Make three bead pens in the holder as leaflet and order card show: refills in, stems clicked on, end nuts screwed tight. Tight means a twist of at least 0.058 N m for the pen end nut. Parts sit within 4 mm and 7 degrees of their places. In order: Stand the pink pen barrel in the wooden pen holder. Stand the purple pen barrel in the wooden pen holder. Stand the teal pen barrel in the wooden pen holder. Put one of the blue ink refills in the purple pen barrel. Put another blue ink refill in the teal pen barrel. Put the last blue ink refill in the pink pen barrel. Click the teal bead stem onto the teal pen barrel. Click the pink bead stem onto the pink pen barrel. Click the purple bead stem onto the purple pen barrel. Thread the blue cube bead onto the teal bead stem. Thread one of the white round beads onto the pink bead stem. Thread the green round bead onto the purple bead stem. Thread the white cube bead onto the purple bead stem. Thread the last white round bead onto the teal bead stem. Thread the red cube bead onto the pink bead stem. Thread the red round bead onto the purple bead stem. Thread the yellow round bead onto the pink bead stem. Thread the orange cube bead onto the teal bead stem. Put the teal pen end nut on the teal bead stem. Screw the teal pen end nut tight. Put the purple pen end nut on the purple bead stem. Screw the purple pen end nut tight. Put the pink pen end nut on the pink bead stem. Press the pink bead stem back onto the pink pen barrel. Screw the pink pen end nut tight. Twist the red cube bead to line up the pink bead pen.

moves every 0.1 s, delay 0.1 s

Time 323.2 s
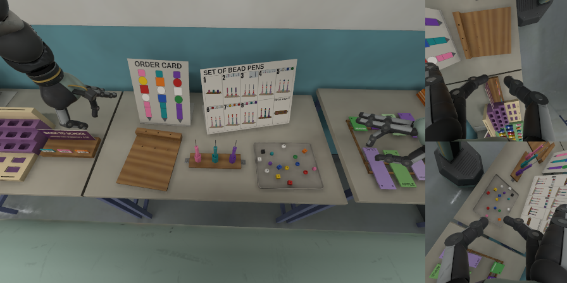C559 R610615313448585510446458573026t500477645i523602630m500521646r477602630e646543231 L409607333500600500467500406027t500523644i523400631m500478646r477398629e366524275 E502559

R457533516492502500500
R457530514493502498500e496517537
R460526512494502496500e495510538
R463522511495501495500e493504539
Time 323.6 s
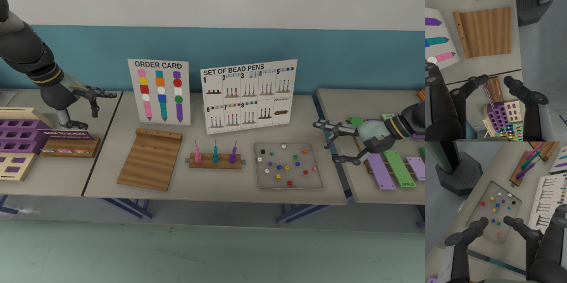C559 R591631320447585502450467580026t500477645i523602630m500521646r477602630e645553246 L409608333500600500467500406027t500523644i523400631m500478646r477398629e366524275 E502559

R468519508495501494500e491500537
R473517507496501493500e490497536
R478515506497501492500e489493534
R484513505498501491500e489492532
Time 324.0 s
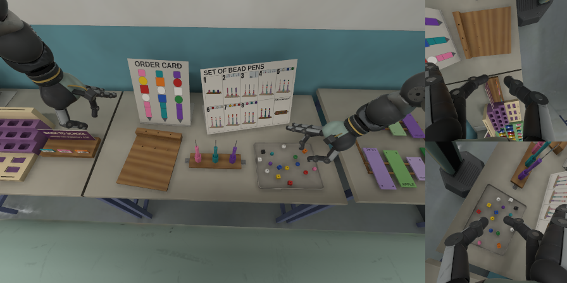C559 R579638324454589496449477583026t500477645i523602630m500521646r477602630e642553262 L409607332500600500467500406027t500523644i523400631m500478646r477398629e366524275 E502559

R488510504498501491500e488491529
R492508504499502492500e489489524
R495507504500502492500e490488522
R499505503500501492500e490489519
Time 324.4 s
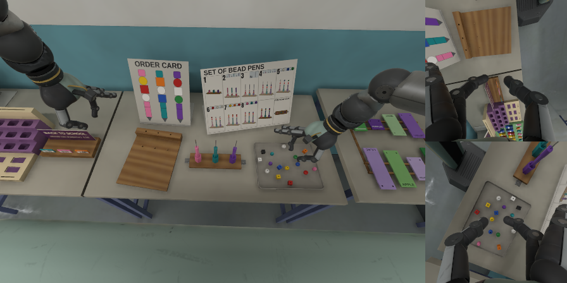C559 R572645327467594494448487585026t500477645i523602630m500521646r477602630e637548274 L409607332500600500467500406027t500523644i523400631m500478646r477398629e367524275 E502559

R500504503501501493500e490489516
R502503502501502494500e492491512
R502501502501502495500
R502501501500501496500e493493510
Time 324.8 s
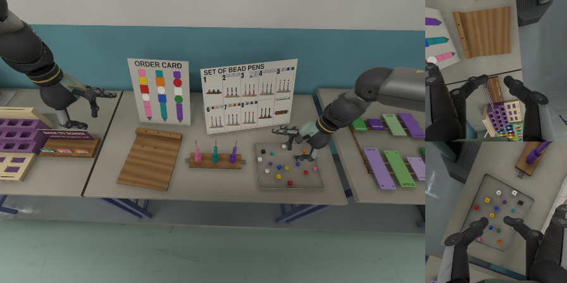C559 R573647329477597496450492586026t500477645i523602630m500521646r477602630e633544280 L409607332500600500467500406027t500523644i523400631m500478646r477398629e367524275 E502559

R502501500500500497500
hold
hold
hold
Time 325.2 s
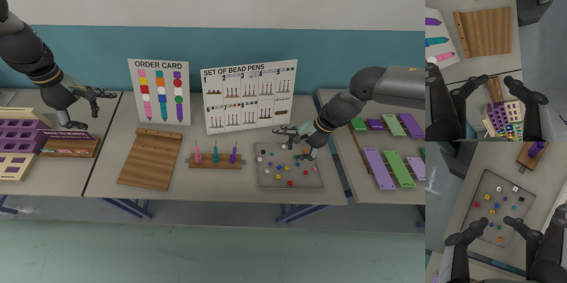C559 R573648330482598496450494586026t500477645i523602630m500521646r477602630e632542283 L409608332500600500467500406027t500523644i523400631m500478646r477398629e367524275 E502559

R500503499501500499500
R500519499
R501536499500500498500
R502544499500500499500
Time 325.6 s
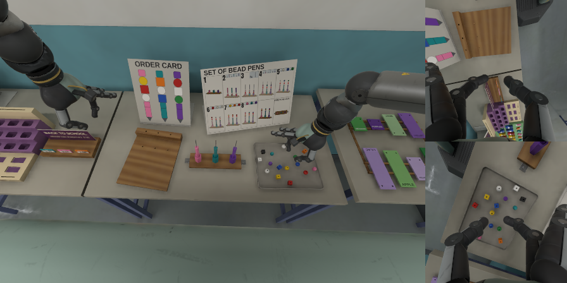C559 R573653330483598497450494586026t500477645i523602630m500521646r477602630e631544284 L409608332500600500467500406027t500523644i523400631m500478646r477398629e367524275 E502559

R502543500
R502537498
R502531498
R501523498501500501500
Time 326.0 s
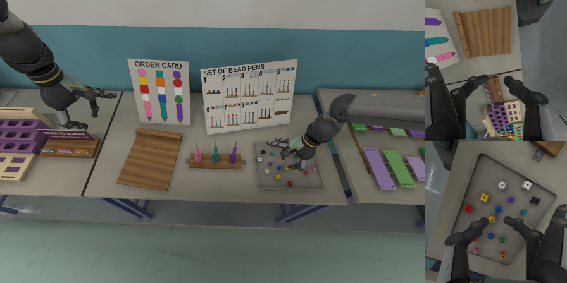C559 R574671330483598496450495586026t500477645i523602630m500521646r477602630e627553288 L409608332500600500467500406027t500523644i523400631m500478646r477398629e366524274 E502559

R501518498
R501509499
R500502499
hold
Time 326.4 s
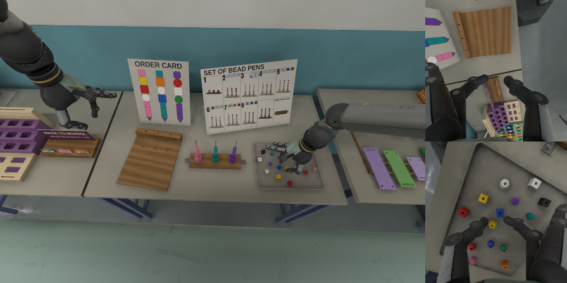C559 R574678330482598497450494586026t500477645i523602630m500521646r477602630e626558289 L409608332500600500467500406027t500523644i523400631m500478646r477398629e366524275 E502559

hold
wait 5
R498500500
R496501501
R495502502
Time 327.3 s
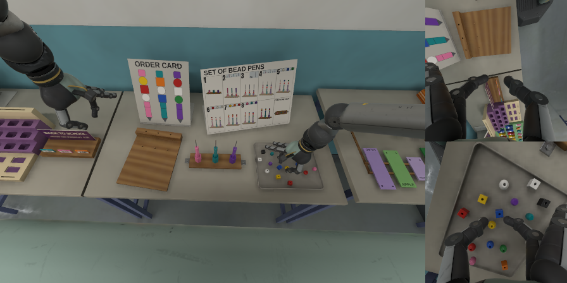C559 R573678330482598497450494586026t500477645i523602630m500521646r477602630e626558289 L409608332500600500467500406027t500523644i523400631m500478646r477398629e366524275 E502559

R496502502
R497503501500499500500
R497503501
R497504500
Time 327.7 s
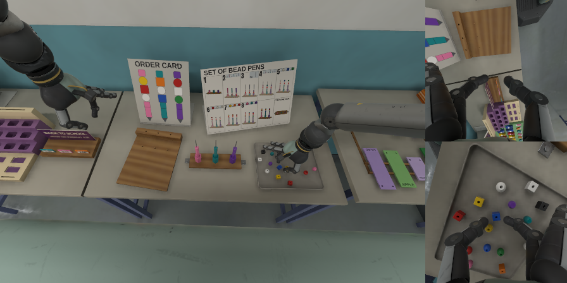C559 R571679331482598497449494586026t500477645i523602630m500521646r477602630e624559291 L409608332500600500467500406027t500523644i523400631m500478646r477398629e367524275 E502559

R498504500
R499505500
R500505499
R501505499
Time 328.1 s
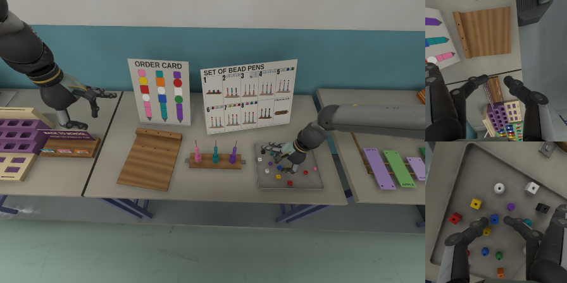C559 R570682331482598497449494586026t500477645i523602630m500521646r477602630e623560292 L409608332500600500467500406027t500523644i523400631m500478646r477398629e367524275 E502559

R501504499500500500500
R500503499
R500503499
R500499499
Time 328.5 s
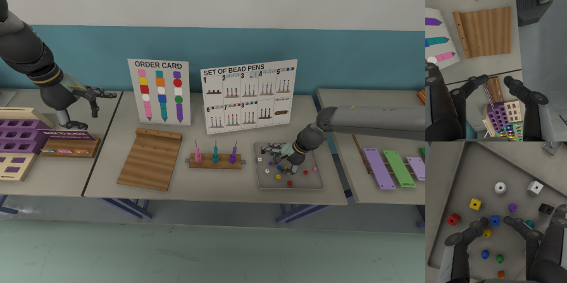C559 R570683331482598496449494586026t500477645i523602630m500521646r477602630e622562293 L409608332500600500467500406027t500523644i523400631m500478646r477398629e367524275 E502559

hold
hold
hold
hold
hold
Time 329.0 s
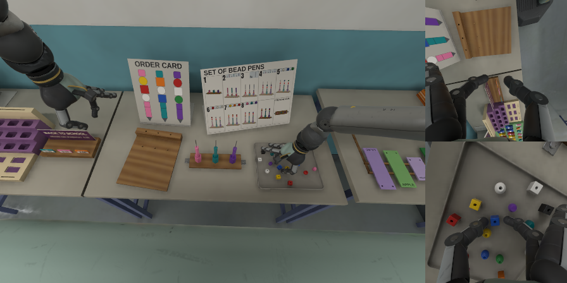C559 R570683331482598496449494586026t500477645i523602630m500521646r477602630e622562293 L409608332500600500467500406027t500523644i523400631m500478646r477398629e367524275 E502559

hold
R501499500
hold
hold
R500500499
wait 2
Rt500502500i500501499m500499500r500501499
Rt500506500m500495500
Rt500509500m500492500
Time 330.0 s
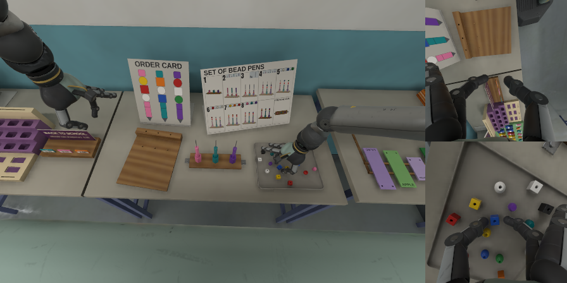C559 R571683332482598496449494586026t500477645i523602630m500521646r477602630e622562293 L409608332500600500467500406027t500523644i523400631m500478646r477398629e367524275 E502559

Rt500505500m500495500
Rt500505500m500495500
Rt500501499m500498499
Rt500503498i500499500m500495498r500499500
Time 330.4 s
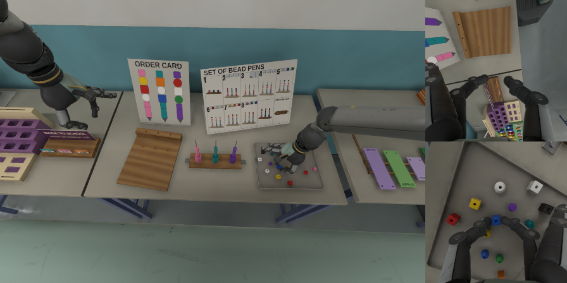C559 R571683332482598496449494586014t500483645i523601631m500515647r477601631e622562293 L409608332500600500467500406027t500523644i523400631m500478646r477398629e367524275 E502559

Rt500503499i500498502r500498502
R500497499t500504499i500498502r500498502
R500487499i500499501r500499501
R497475500i500499501r500499501
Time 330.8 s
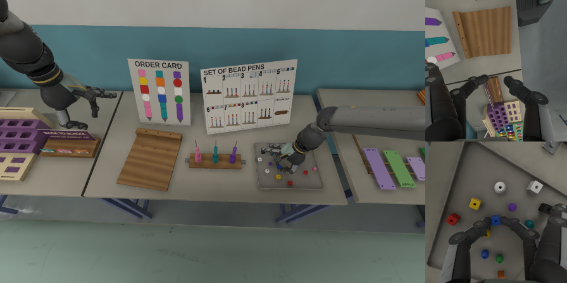C559 R571683331482598496449494586013t500484645i523598634m500514646r477598634e623562292 L409608332500600500467500406027t500523644i523400631m500478646r477398629e367524275 E502559

R487463503500502500500
R476458506499504499500
R466456511499505498500e485479518
R460457514499506498500
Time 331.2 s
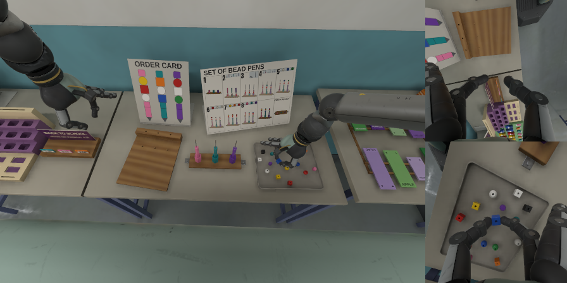C559 R565669333482598497452494588012t500484645i523597634m500514646r477597634e623555292 L409608332500600500467500406027t500523644i523400631m500478646r477398629e366524275 E502559

R458457516499506498500
R459459514499506498500
R459459512499508499500
R458460510500509500500e473482519
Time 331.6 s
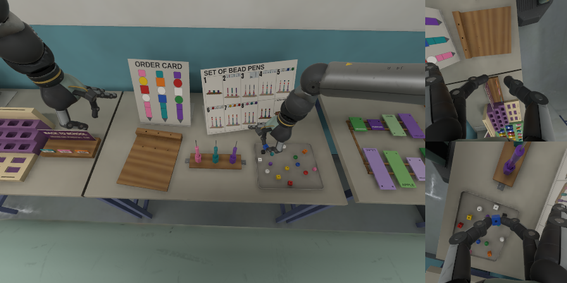C559 R548650339485599498460496592012t500484645i523597634m500514646r477597634e614547302 L409608332500600500467500406027t500523644i523400631m500478646r477398629e367524275 E502559

R453463507500510500500e469483520
R450468504501510500500e468488519
R448476500501510501500e465492518
R451486496501509501500e467497516
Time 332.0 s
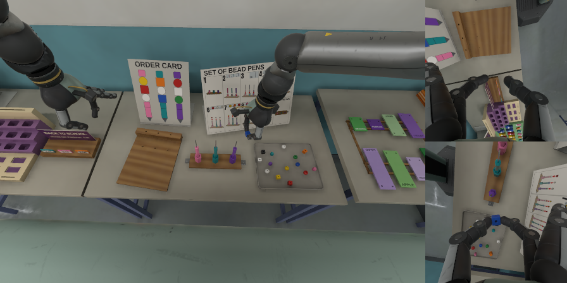C559 R528635343485599500474496596012t500484645i523597634m500514646r477597634e602540310 L409608332500600500467500406027t500523644i523400631m500478646r477398629e367524275 E502559

R456495494501508501500e469501514
R464504493500507502500
R479511494500504501500
R492514497501502500500
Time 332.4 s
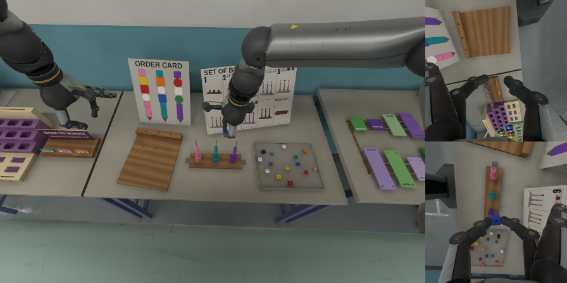C559 R510631341484599503485495599012t500484645i523597634m500514646r477597634e589540316 L409608332500600500467500406027t500523644i523400631m500478646r477398629e367524274 E502559

R498510498
hold
R501499499500500501500
hold
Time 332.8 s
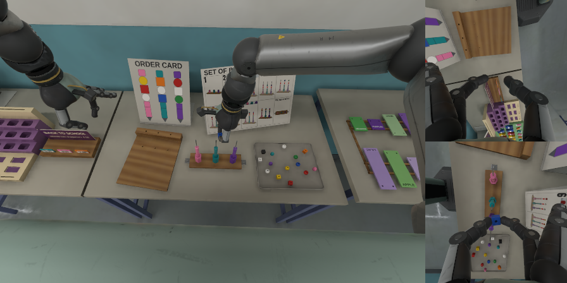C559 R506636340484599504488494599012t500484645i523597634m500514646r477597634e586543317 L409607332500600500467500406027t500523644i523400631m500478646r477398629e367524274 E502559

hold
hold
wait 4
R502499499
hold
